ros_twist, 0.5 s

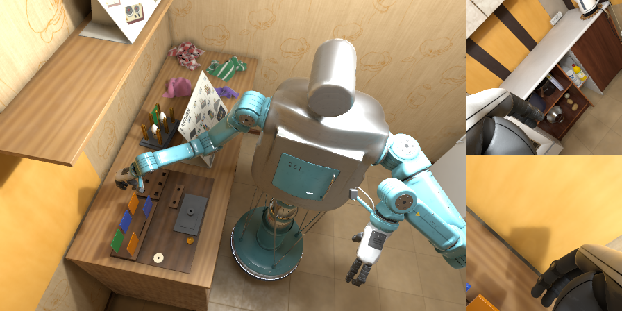R 281 -648 178, -1 0 -100, 13 -99 0, 20, tips 15 29 124, 24 64 125, 6 64 125. L 376 171 473, 0 0 -100, -100 0 0, 96, tips 15 12 123, 21 -106 124, 4 -106 125. Base. Camera 722 -114 1271, -56 -14 -82, -33 94 7

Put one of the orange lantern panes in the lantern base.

right_twist: {linear: {x: 0.036, y: 0.010, z: -0.124}, angular: {x: -0.01, y: 0.00, z: 0.02}}
right_gripper: {position: 0.020}
right_thumb: {thumb_x: 0.000, thumb_y: 0.000, thumb_z: 0.000}
right_index: {index_x: 0.000, index_y: 0.000, index_z: 0.000}
right_middle: {middle_x: 0.000, middle_y: 0.000, middle_z: 0.000}
left_twist: {linear: {x: 0.000, y: 0.000, z: 0.000}, angular: {x: 0.00, y: 0.00, z: 0.00}}
left_gripper: {position: 0.096}
left_thumb: {thumb_x: 0.000, thumb_y: 0.000, thumb_z: 0.000}
left_index: {index_x: 0.000, index_y: 0.000, index_z: 0.000}
left_middle: {middle_x: 0.000, middle_y: 0.000, middle_z: 0.000}
cmd_vel: {linear: {x: 0.000, y: 0.000}, angular: {z: 0.000}}
